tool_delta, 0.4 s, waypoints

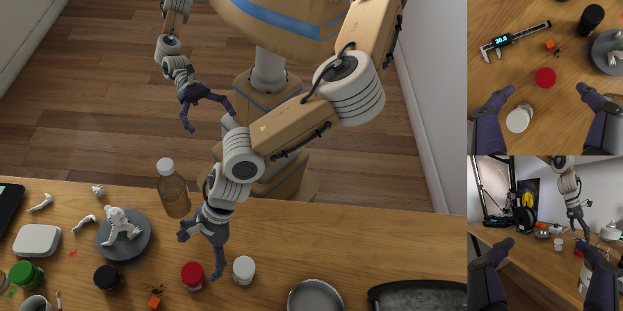R -59 662 577, 48 0 -88, -88 0 -48, 100, tips 0 -58 146, 0 58 146. L -84 745 246, -32 90 -28, -66 0 75, 100, tips 0 59 146, 0 -58 146. Camera 882, 0 82 57, 100 0 0

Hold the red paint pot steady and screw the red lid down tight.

R500499499500500500501t500499500i500500500 L500500500500500500501t500500500i500500500
